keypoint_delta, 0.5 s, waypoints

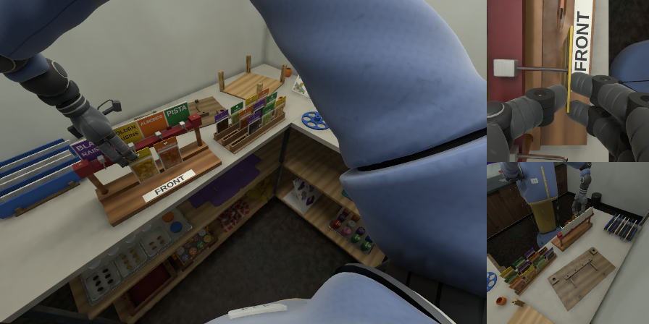R -357 441 431, 21 97 8, 62 -7 -78, 0, tips 0 -11 176, 15 9 178, -15 9 178. Base. Camera 634, 0 73 68, 100 0 0

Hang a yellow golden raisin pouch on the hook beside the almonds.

R497501503500500500500500500t500507497i500494498m500495497 B500500500
